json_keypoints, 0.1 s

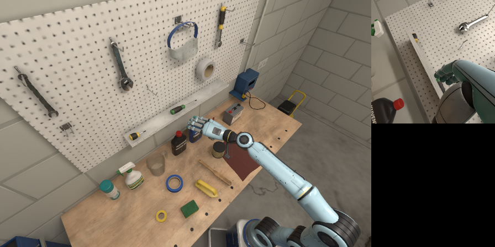R 654 443 367, 56 43 -71, 5 83 55, 114, tips 18 -20 143, 25 131 144, 5 131 145, -15 132 141, -33 130 118. Camera 70 495 1140, 64 3 -77, 6 -100 1
{"arm": {"points": [586.8, 390.7, 451.6, 650.8, 386.7, 330.0, 657.8, 498.4, 404.0], "thumb": [18.1, -19.7, 143.2], "index": [25.3, 130.5, 144.4], "middle": [4.5, 131.4, 145.3], "ring": [-15.1, 131.5, 141.4], "little": [-33.2, 129.7, 117.9]}}

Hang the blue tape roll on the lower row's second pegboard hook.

{"arm": {"points": [555.9, 433.1, 425.2, 602.8, 415.6, 297.2, 622.0, 533.5, 358.4], "thumb": [18.0, -19.1, 142.7], "index": [25.2, 130.3, 144.0], "middle": [4.4, 131.6, 145.2]}}
